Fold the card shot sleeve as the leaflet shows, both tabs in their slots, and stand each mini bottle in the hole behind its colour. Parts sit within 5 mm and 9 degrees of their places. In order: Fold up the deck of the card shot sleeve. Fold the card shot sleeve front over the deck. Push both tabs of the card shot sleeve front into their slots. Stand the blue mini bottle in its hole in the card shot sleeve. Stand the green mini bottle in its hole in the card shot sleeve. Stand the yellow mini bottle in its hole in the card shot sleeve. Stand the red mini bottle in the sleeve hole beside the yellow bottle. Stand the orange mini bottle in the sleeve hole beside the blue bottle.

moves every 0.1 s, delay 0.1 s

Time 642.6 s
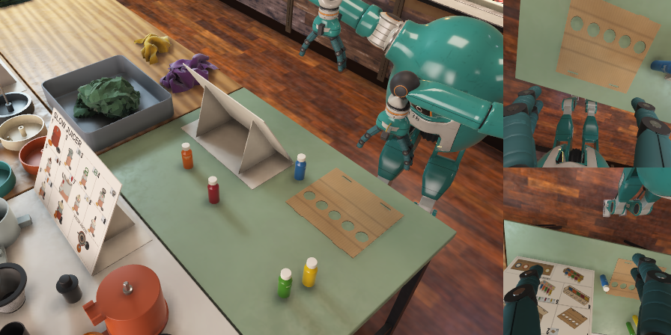C544 R555683572500600500583499444126t500425646i512574647m488574647e545649643 L592711491500600500418500557126t500575645i512426647m488426647e660661458

hold
B500501498
B500503491
B501505483
B501508474
B501511466
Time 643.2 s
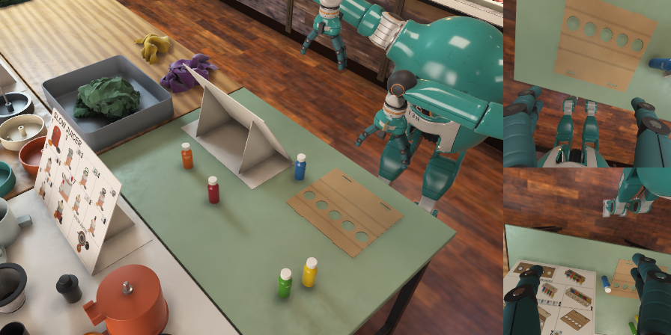C544 R556683576500600500580499440126t500425646i512574647m488574647e550649647 L590711493500600500420500560126t500575645i512426647m488426647e656661457

B502514458
B502516451
B503518445
B503519439
B503521433
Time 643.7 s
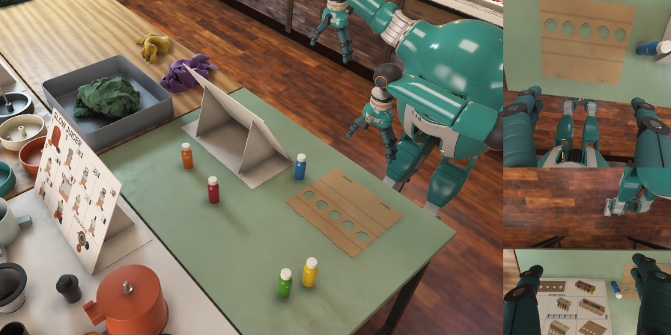C544 R567683593500600499564499423126t500425646i512574647m488574647e574649662 L581711504500600500436500577126t500575645i512426647m488426647e640661454

B504522429
B504524426
B504525423
B504525420
B505525419
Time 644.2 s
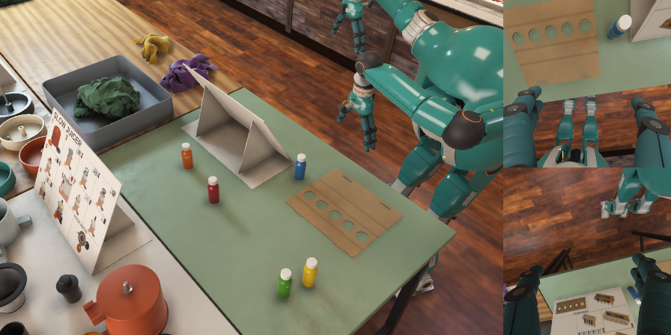C544 R586683610500600499539499408126t500425646i512574647m488574647e612649674 L574711521500600500461500592126t500575645i512426647m488426647e615661456

B505525420
B504525421
B504525423
B504524425
B504523428
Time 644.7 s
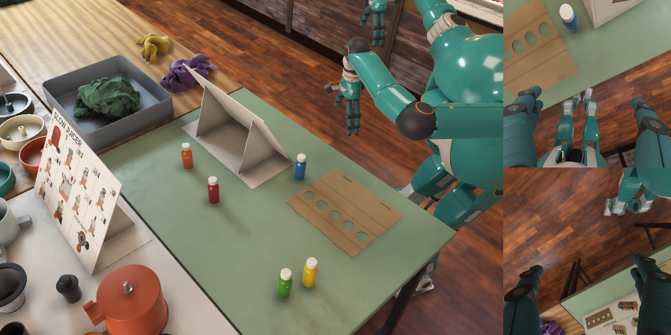C544 R609683621500600499510499401126t500425646i512574647m488574647e654649675 L571711540500600500490500600126t500575645i512426647m488426647e592661466

B504521433
B503519439
B502517445
B502516451
B502514458
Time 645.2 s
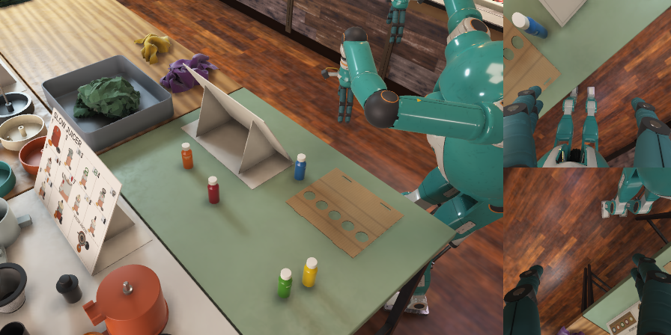C544 R627683625500600499490499401126t500425646i512574647m488574647e684649667 L573711552500600500510500599126t500575645i512426647m488426647e576661477

B502511465
B501508474
B500505482
B500503491
hold
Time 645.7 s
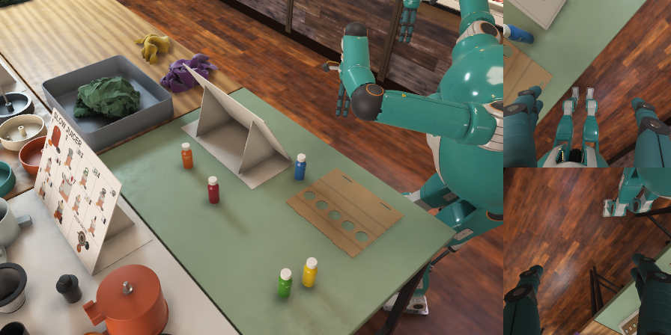C544 R634683625500600499481499402126t500425646i512574647m488574647e696649662 L574711558500600500519500598126t500575645i512426647m488426647e571661483

hold
hold
hold
hold
hold
hold
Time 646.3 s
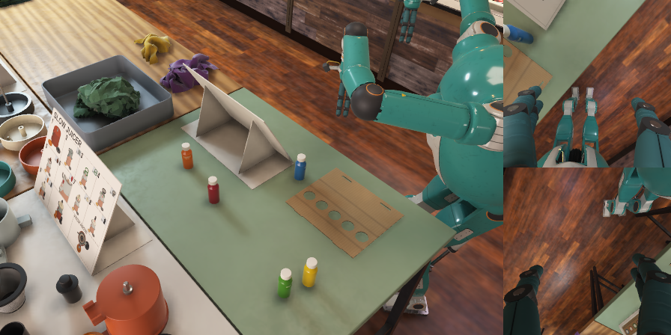C544 R634683625500600500481499402126t500425646i512574647m488574647e695649662 L574711558500600500519500598126t500575645i512426647m488426647e571661483

L491507474500505500500t500492500i500509500m500509500
L482513448500510500500t500488500i500512500m500512500
L478515437500512500500t500489500i500511500m500511500
L479515438499513500500t500491500i500511500m500511500
L480515440499512500500t500493500i500511500m500511500
